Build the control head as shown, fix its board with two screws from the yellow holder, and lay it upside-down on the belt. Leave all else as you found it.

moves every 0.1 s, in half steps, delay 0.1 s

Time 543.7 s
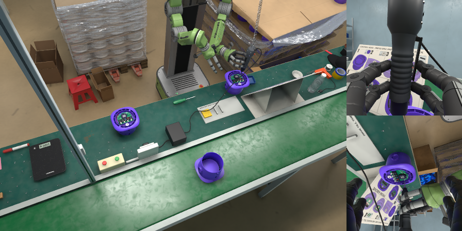C556 R590782547559580508484501599126t518426647i518574647m482574647r482426647e533778599 L639789554570484430429495430036t519525651i518473649m482472646r482516646e614774669

hold
hold
hold
hold
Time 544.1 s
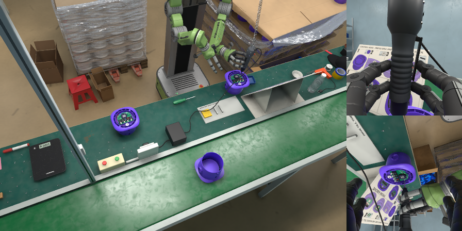C556 R590782547559580508484501599126t518426647i518574647m482574647r482426647e533778599 L639789554570484430429495430036t519525651i518473649m482472646r482516646e614774669

hold
hold
hold
hold
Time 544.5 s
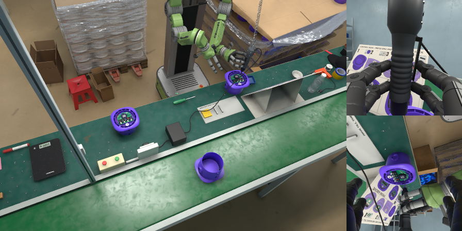C556 R590782547559580508484501599126t518426647i518574647m482574647r482426647e533778599 L639789554570484430429495430036t519525651i518473649m482472646r482516646e614774669

hold
hold
hold
hold
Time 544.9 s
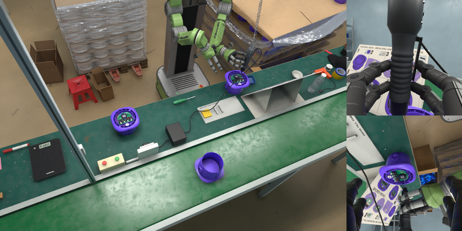C556 R590782547559580508484501599126t518426647i518574647m482574647r482426647e533778599 L639789554570484430429495430036t519525651i518473649m482472646r482516646e614774669

hold
hold
hold
hold
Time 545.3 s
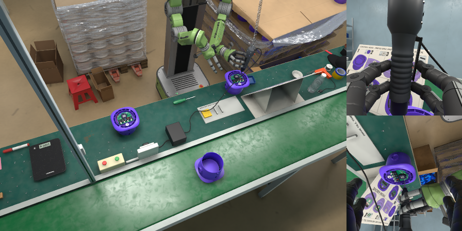C556 R590782547559580508484501599126t518426647i518574647m482574647r482426647e533778599 L639789554570484430429495430036t519525651i518473649m482472646r482516646e614774669

hold
hold
hold
hold
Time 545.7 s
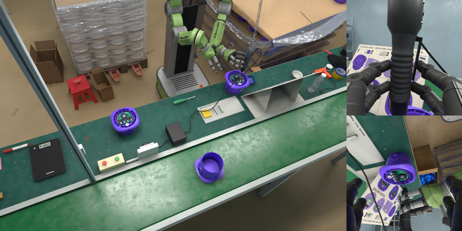C556 R590782547559580508484501599126t518426647i518574647m482574647r482426647e533778599 L639789554570484430429495430036t519525651i518473649m482472646r482516646e614774669

hold
hold
hold
hold
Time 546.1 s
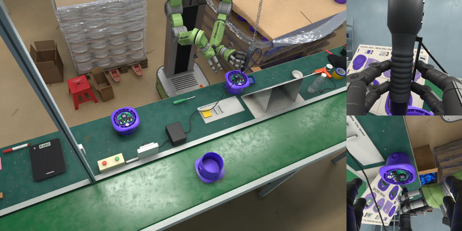C556 R590782547559580508484501599126t518426647i518574647m482574647r482426647e533778599 L639789554570484430429495430036t519525651i518473649m482472646r482516646e614774669

hold
hold
hold
hold
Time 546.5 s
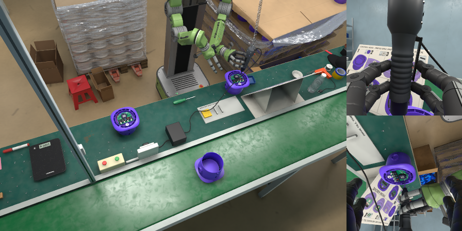C556 R590782547559580508484501599126t518426647i518574647m482574647r482426647e533778599 L639789554570484430429495430036t519525651i518473649m482472646r482516646e614774669

hold
hold
hold
hold
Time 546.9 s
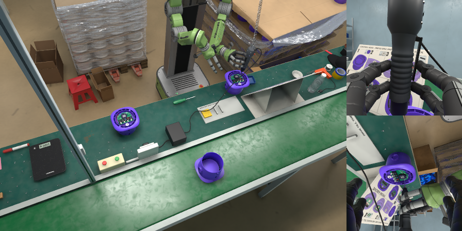C556 R590782547559580508484501599126t518426647i518574647m482574647r482426647e533778599 L639789554570484430429495430036t519525651i518473649m482472646r482516646e614774669

hold
hold
hold
hold
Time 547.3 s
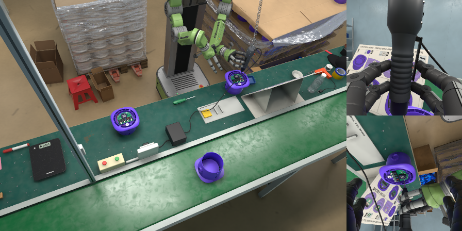C556 R590782547559580508484501599126t518426647i518574647m482574647r482426647e533778599 L639789554570484430429495430036t519525651i518473649m482472646r482516646e614774669

hold
hold
hold
hold
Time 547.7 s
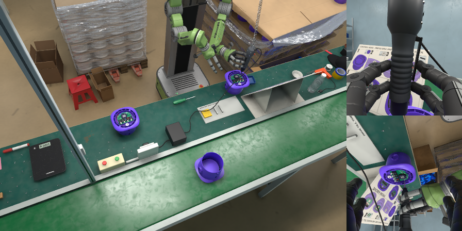C556 R590782547559580508484501599126t518426647i518574647m482574647r482426647e533778599 L639789554570484430429495430036t519525651i518473649m482472646r482516646e614774669

hold
hold
hold
hold
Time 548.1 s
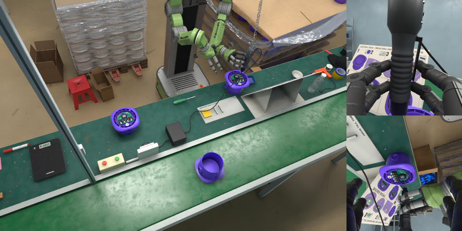C556 R590782547559580508484501599126t518426647i518574647m482574647r482426647e533778599 L639789554570484430429495430036t519525651i518473649m482472646r482516646e614774669

hold
hold
hold
hold
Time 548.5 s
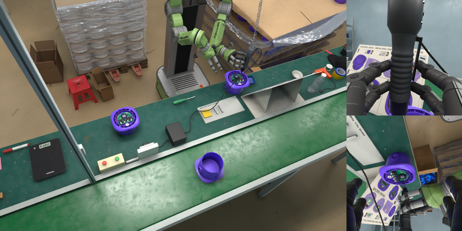C556 R590782547559580508484501599126t518426647i518574647m482574647r482426647e533778599 L639789554570484430429495430036t519525651i518473649m482472646r482516646e614774669

hold
hold
hold
hold
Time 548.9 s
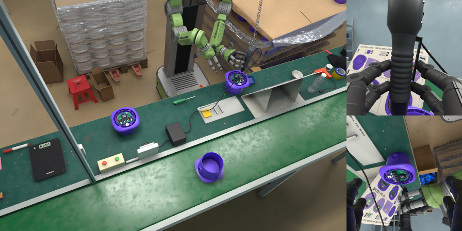C556 R590782547559580508484501599126t518426647i518574647m482574647r482426647e533778599 L639789554570484430429495430036t519525651i518473649m482472646r482516646e614774669

hold
hold
hold
hold
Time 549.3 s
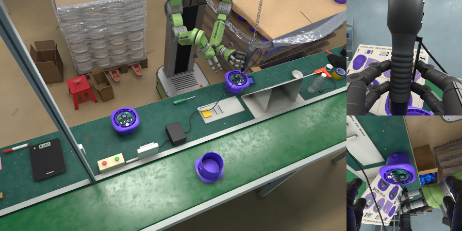C556 R590782547559580508484501599126t518426647i518574647m482574647r482426647e533778599 L639789554570484430429495430036t519525651i518473649m482472646r482516646e614774669

hold
hold
hold
hold
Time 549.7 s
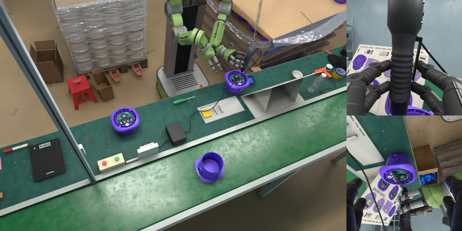C556 R590782547559580508484501599126t518426647i518574647m482574647r482426647e533778599 L639789554570484430429495430036t519525651i518473649m482472646r482516646e614774669

hold
hold
hold
hold
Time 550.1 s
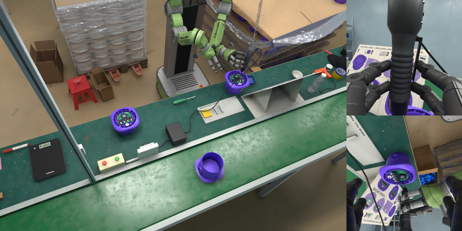C556 R590782547559580508484501599126t518426647i518574647m482574647r482426647e533778599 L639789554570484430429495430036t519525651i518473649m482472646r482516646e614774669

hold
hold
hold
hold
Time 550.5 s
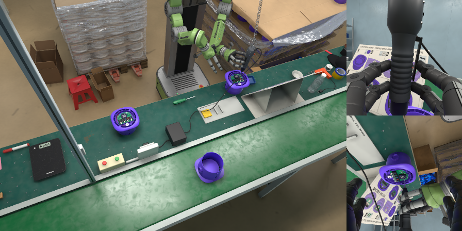C556 R590782547559580508484501599126t518426647i518574647m482574647r482426647e533778599 L639789554570484430429495430036t519525651i518473649m482472646r482516646e614774669

hold
hold
hold
hold
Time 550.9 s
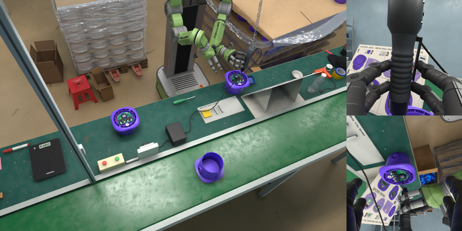C556 R590782547559580508484501599126t518426647i518574647m482574647r482426647e533778599 L639789554570484430429495430036t519525651i518473649m482472646r482516646e614774669

hold
hold
hold
hold
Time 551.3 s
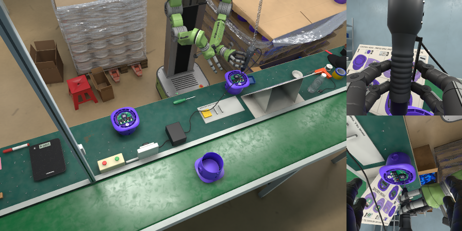C556 R590782547559580508484501599126t518426647i518574647m482574647r482426647e533778599 L639789554570484430429495430036t519525651i518473649m482472646r482516646e614774669

hold
hold
hold
hold
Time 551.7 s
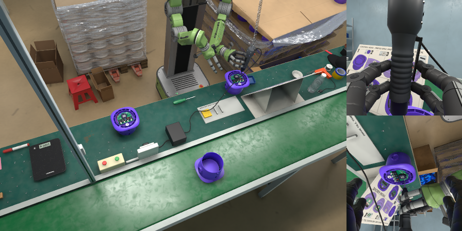C556 R590782547559580508484501599126t518426647i518574647m482574647r482426647e533778599 L639789554570484430429495430036t519525651i518473649m482472646r482516646e614774669

hold
hold
hold
hold
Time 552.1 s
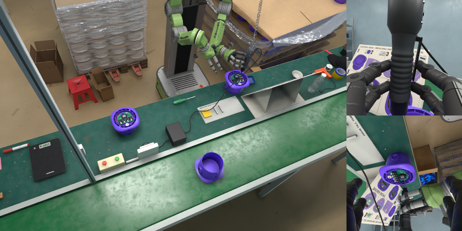C556 R590782547559580508484501599126t518426647i518574647m482574647r482426647e533778599 L639789554570484430429495430036t519525651i518473649m482472646r482516646e614774669

hold
hold
hold
hold
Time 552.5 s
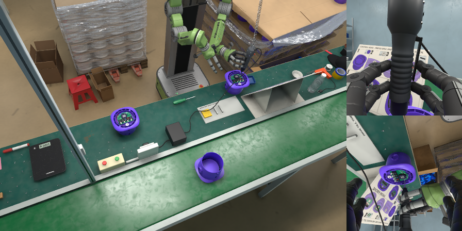C556 R590782547559580508484501599126t518426647i518574647m482574647r482426647e533778599 L639789554570484430429495430036t519525651i518473649m482472646r482516646e614774669

hold
hold
hold
hold
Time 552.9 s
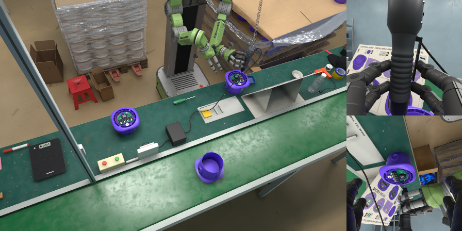C556 R590782547559580508484501599126t518426647i518574647m482574647r482426647e533778599 L639789554570484430429495430036t519525651i518473649m482472646r482516646e614774669

hold
hold
hold
hold
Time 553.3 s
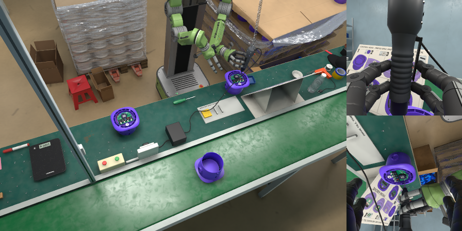C556 R590782547559580508484501599126t518426647i518574647m482574647r482426647e533778599 L639789554570484430429495430036t519525651i518473649m482472646r482516646e614774669

hold
hold
hold
hold
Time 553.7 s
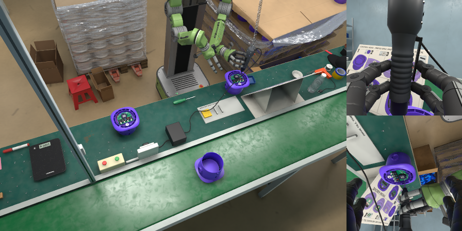C556 R590782547559580508484501599126t518426647i518574647m482574647r482426647e533778599 L639789554570484430429495430036t519525651i518473649m482472646r482516646e614774669

hold
hold
hold
hold
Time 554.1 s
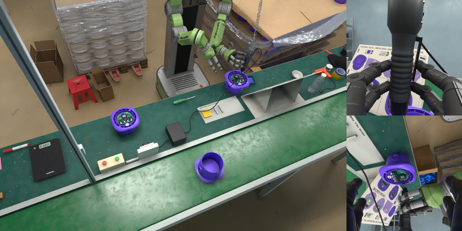C556 R590782547559580508484501599126t518426647i518574647m482574647r482426647e533778599 L639789554570484430429495430036t519525651i518473649m482472646r482516646e614774669

hold
hold
hold
hold
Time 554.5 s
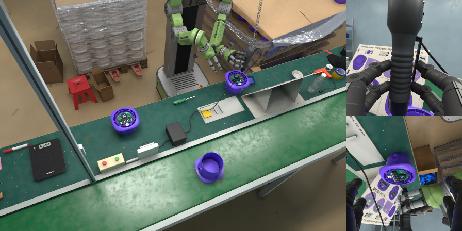C556 R590782547559580508484501599126t518426647i518574647m482574647r482426647e533778599 L639789554570484430429495430036t519525651i518473649m482472646r482516646e614774669

hold
hold
hold
hold
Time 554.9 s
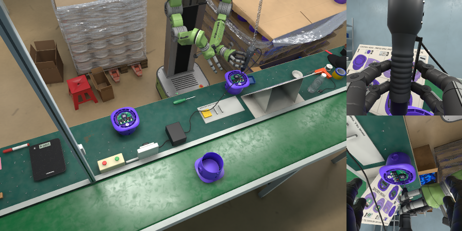C556 R590782547559580508484501599126t518426647i518574647m482574647r482426647e533778599 L639789554570484430429495430036t519525651i518473649m482472646r482516646e614774669

hold
hold
hold
hold
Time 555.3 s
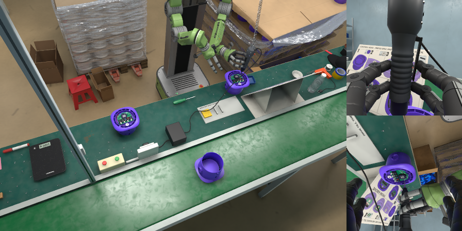C556 R590782547559580508484501599126t518426647i518574647m482574647r482426647e533778599 L639789554570484430429495430036t519525651i518473649m482472646r482516646e614774669

hold
hold
hold
hold
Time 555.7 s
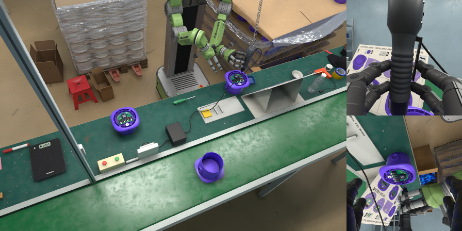C556 R590782547559580508484501599126t518426647i518574647m482574647r482426647e533778599 L639789554570484430429495430036t519525651i518473649m482472646r482516646e614774669

hold
hold
hold
hold
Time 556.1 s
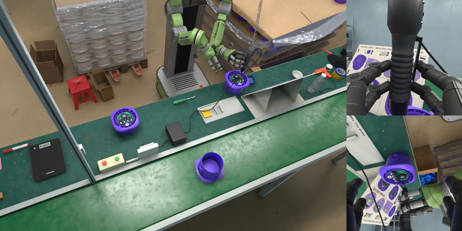C556 R590782547559580508484501599126t518426647i518574647m482574647r482426647e533778599 L639789554570484430429495430036t519525651i518473649m482472646r482516646e614774669

hold
hold
hold
hold
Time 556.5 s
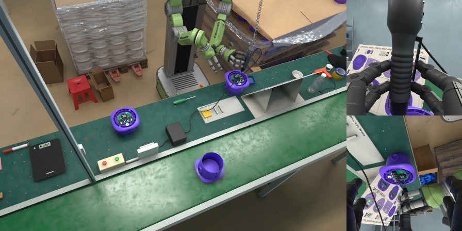C556 R590782547559580508484501599126t518426647i518574647m482574647r482426647e533778599 L639789554570484430429495430036t519525651i518473649m482472646r482516646e614774669

hold
hold
hold
hold
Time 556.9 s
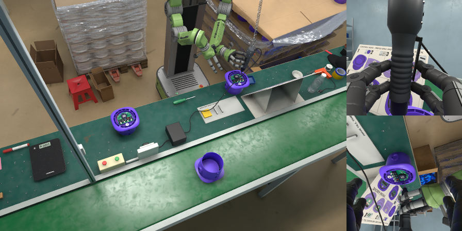C556 R590782547559580508484501599126t518426647i518574647m482574647r482426647e533778599 L639789554570484430429495430036t519525651i518473649m482472646r482516646e614774669

hold
hold
hold
hold
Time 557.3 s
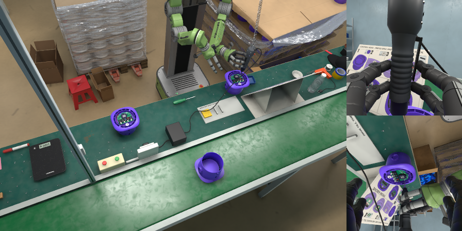C556 R590782547559580508484501599126t518426647i518574647m482574647r482426647e533778599 L639789554570484430429495430036t519525651i518473649m482472646r482516646e614774669

hold
hold
hold
hold
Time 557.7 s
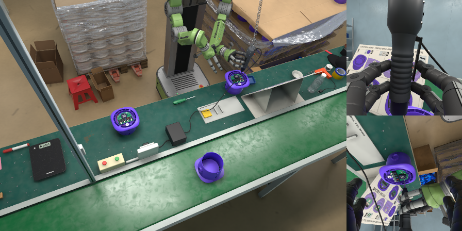C556 R590782547559580508484501599126t518426647i518574647m482574647r482426647e533778599 L639789554570484430429495430036t519525651i518473649m482472646r482516646e614774669

hold
hold
hold
hold
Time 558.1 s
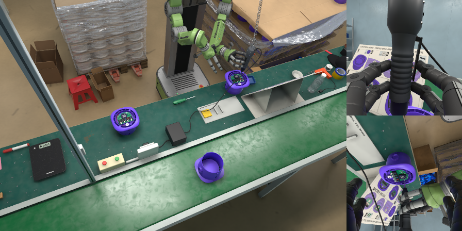C556 R590782547559580508484501599126t518426647i518574647m482574647r482426647e533778599 L639789554570484430429495430036t519525651i518473649m482472646r482516646e614774669

hold
hold
hold
hold
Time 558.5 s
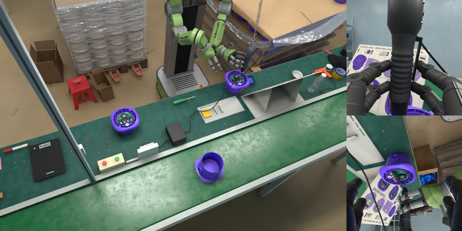C556 R590782547559580508484501599126t518426647i518574647m482574647r482426647e533778599 L639789554570484430429495430036t519525651i518473649m482472646r482516646e614774669

hold
hold
hold
hold
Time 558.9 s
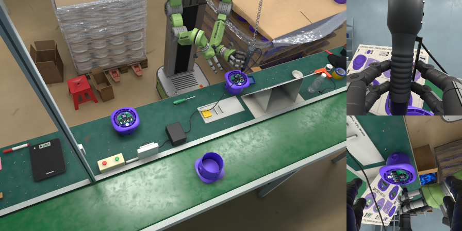C556 R590782547559580508484501599126t518426647i518574647m482574647r482426647e533778599 L639789554570484430429495430036t519525651i518473649m482472646r482516646e614774669

hold
hold
hold
hold
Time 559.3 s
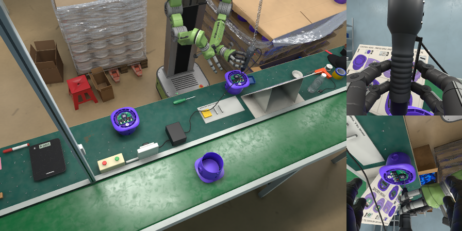C556 R590782547559580508484501599126t518426647i518574647m482574647r482426647e533778599 L639789554570484430429495430036t519525651i518473649m482472646r482516646e614774669

hold
hold
hold
hold
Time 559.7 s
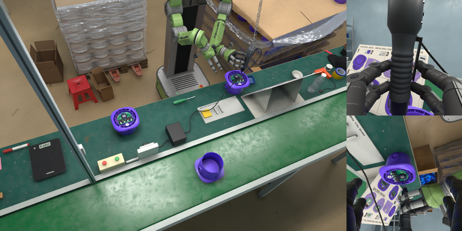C556 R590782547559580508484501599126t518426647i518574647m482574647r482426647e533778599 L639789554570484430429495430036t519525651i518473649m482472646r482516646e614774669

hold
hold
hold
hold
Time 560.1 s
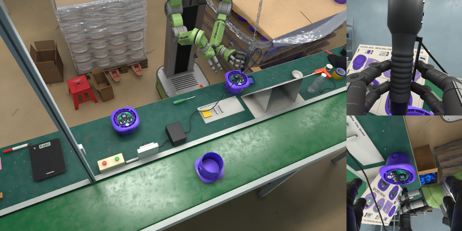C556 R590782547559580508484501599126t518426647i518574647m482574647r482426647e533778599 L639789554570484430429495430036t519525651i518473649m482472646r482516646e614774669

hold
hold
hold
hold
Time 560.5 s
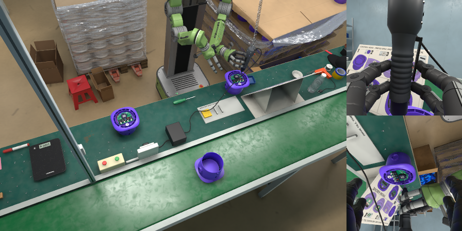C556 R590782547559580508484501599126t518426647i518574647m482574647r482426647e533778599 L639789554570484430429495430036t519525651i518473649m482472646r482516646e614774669

hold
hold
hold
hold
